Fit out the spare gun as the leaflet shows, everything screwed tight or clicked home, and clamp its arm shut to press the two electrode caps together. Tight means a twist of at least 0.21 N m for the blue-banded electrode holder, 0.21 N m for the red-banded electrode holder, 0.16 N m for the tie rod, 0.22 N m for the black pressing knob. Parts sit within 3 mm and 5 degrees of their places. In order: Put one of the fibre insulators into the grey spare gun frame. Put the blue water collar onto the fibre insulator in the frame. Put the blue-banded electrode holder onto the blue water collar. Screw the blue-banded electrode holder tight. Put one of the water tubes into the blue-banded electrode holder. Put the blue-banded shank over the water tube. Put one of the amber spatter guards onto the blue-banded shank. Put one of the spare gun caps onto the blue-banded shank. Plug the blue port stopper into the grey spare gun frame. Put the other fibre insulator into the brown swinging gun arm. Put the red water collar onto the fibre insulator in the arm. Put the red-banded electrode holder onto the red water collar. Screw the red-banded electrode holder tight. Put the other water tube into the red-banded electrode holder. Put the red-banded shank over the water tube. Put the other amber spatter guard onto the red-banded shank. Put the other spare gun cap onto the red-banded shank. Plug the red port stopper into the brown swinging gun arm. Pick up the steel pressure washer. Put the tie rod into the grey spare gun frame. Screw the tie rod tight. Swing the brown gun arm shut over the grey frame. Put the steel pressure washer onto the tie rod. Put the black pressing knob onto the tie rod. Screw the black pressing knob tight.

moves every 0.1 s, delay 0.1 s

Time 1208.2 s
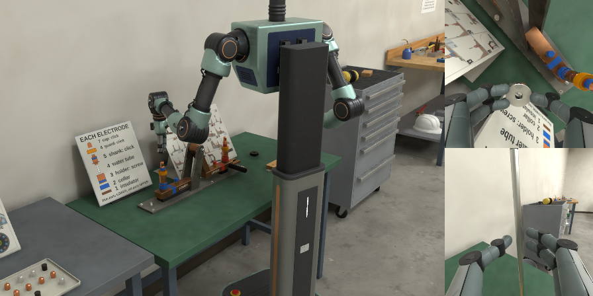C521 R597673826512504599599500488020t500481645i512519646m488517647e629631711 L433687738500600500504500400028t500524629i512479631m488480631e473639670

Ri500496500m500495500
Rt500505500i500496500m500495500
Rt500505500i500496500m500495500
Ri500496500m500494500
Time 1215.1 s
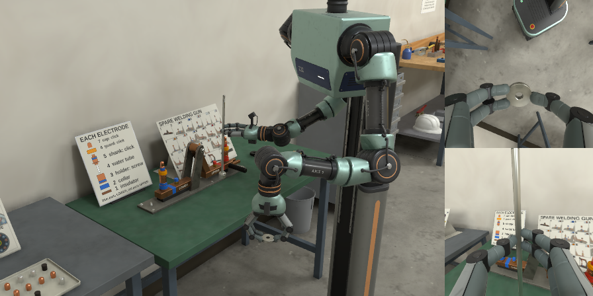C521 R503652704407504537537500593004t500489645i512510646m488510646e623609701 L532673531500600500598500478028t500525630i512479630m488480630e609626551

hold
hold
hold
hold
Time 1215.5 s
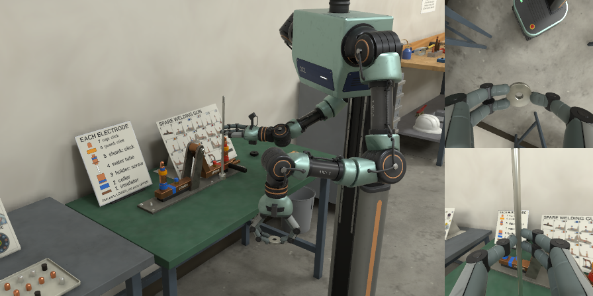C521 R503652703407504536536500593004t500489645i512510646m488510646e623609701 L534673530500600500598500479028t500525630i512479630m488480630e609626551

hold
hold
R485495496500497500500
R467492491500494500500
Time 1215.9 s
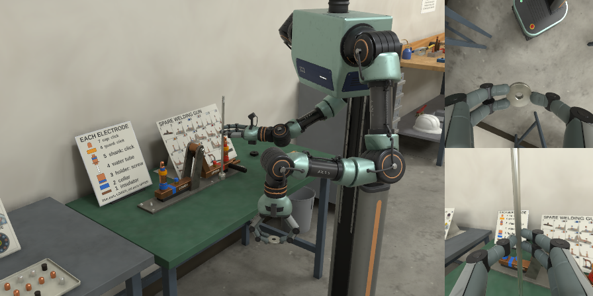C521 R502652703407504536536500593004t500489645i512510646m488510646e622610702 L534673530500600500598500479028t500525630i512479630m488480630e609626551

R454489488500492500500
R450488487500490500500
R448488487500490500500
R450490487500490500500
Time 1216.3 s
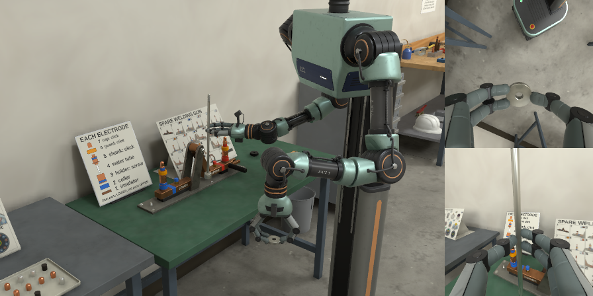C521 R482648697403504524524500597004t500489645i512510646m488510646e607619709 L534673530500600500598500479028t500525630i512479630m488480630e609626551

R451496489500490500500
R449503491500490500500
R449512494500491500500
R451518496499492500500
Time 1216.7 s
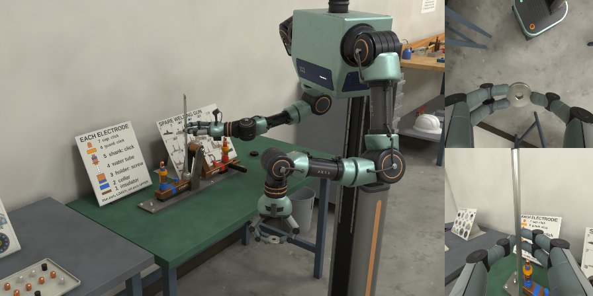C521 R460648693401503510510499599004t500489645i512510646m488510646e588626714 L534673530500600500598500479028t500525630i512479630m488480630e609626551

R453522498499492500500
R453523498500492500500
R457522498500492500500
R460520499500493500500
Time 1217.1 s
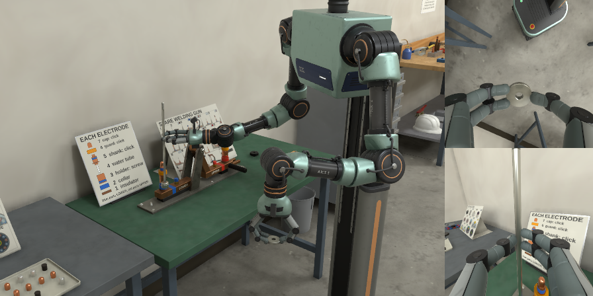C521 R439657691400503499499500600004t500489645i512510646m488510646e567629713 L533673530500600500598500479028t500525630i512479630m488480630e610626551

R468520499500495500500 Lt500484492m500512495
R478520499500496499500
R489514499
R498504500
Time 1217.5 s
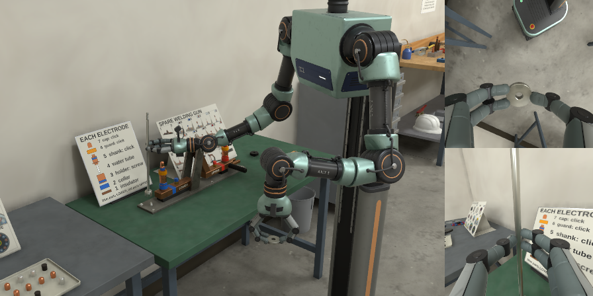C521 R426666690400503491491500600004t500489645i512510646m488510646e554628709 L533673530500600500598500479028t500525630i512479630m488480630e610626551

R502499500
hold
hold
hold
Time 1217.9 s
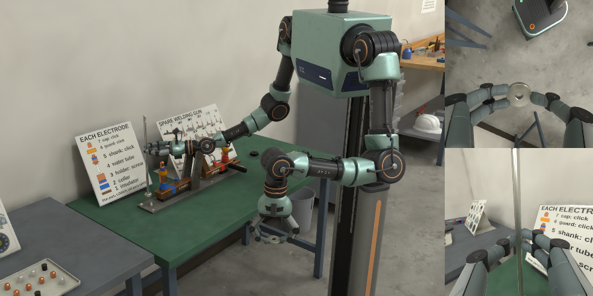C521 R426667690400504491491500600004t500489645i512510646m488510646e554628709 L534673530500600500598500479028t500525630i512479630m488480631e610626551

hold
Rt500519491m500482491
hold
R502497500
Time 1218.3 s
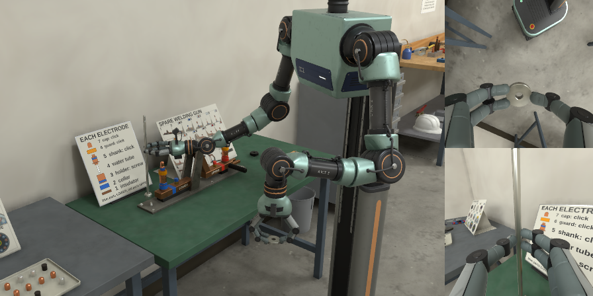C521 R426667690400504491491500600004t500489645i512510646m488509646e554628709 L533673530500600500598500479028t500525630i512479630m488480631e610626551

hold
hold
R503501500501500499500
R505504500502500498500
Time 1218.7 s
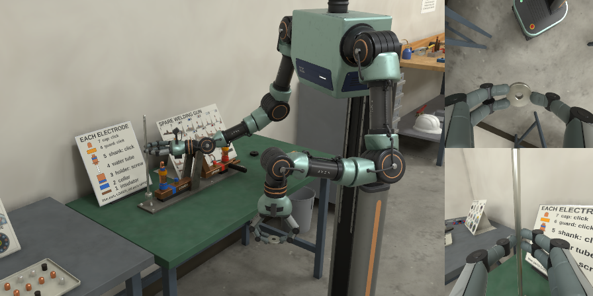C521 R426667690400504491491500600004t500489645i512510646m488509646e554628709 L534673530500600500598500479028t500525630i512479630m488480631e610626551

R505505500
R503505500501500500500
R501503500
hold
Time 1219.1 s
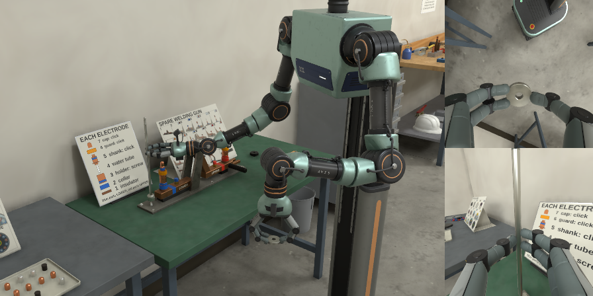C521 R427670690401506491491498600004t500489645i512510646m488509646e554628709 L534673530500600500598500479028t500525630i512479630m488480631e610626551

hold
hold
R503498501
R505498501
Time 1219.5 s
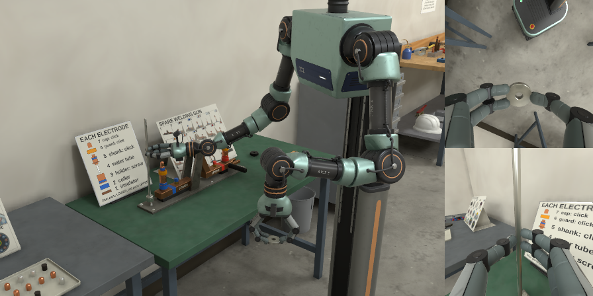C521 R427670690401506491491498600004t500489645i512510646m488509646e554628709 L533673530500600500598500479028t500525630i512479630m488480631e610626551

hold
hold
hold
R501500500
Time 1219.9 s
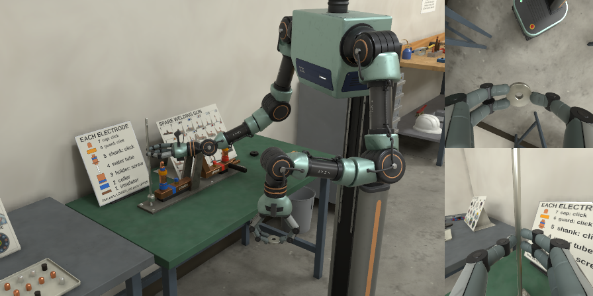C521 R428670690401506491491498600004t500489645i512510646m488509646e555628709 L534673530500600500598500479028t500525630i512479630m488480631e610626551

R501502500
R501503500
R501503500
R501502500
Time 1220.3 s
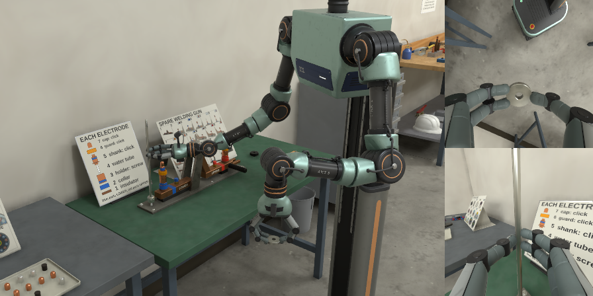C521 R428671690401506491491498600004t500489645i512510646m488509646e554628708 L534673530500600500598500479028t500525630i512479630m488480631e610626551

R501502500
hold
hold
R501500501500500499500
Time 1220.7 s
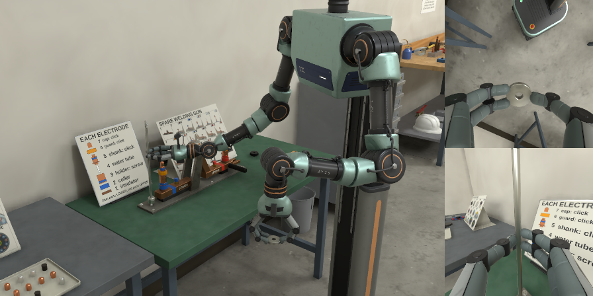C521 R428672690401505491491497600004t500489645i512510646m488509646e553628708 L534673530500600500598500479028t500525630i512479630m488480631e610626551

hold
hold
R501497501
R502493500
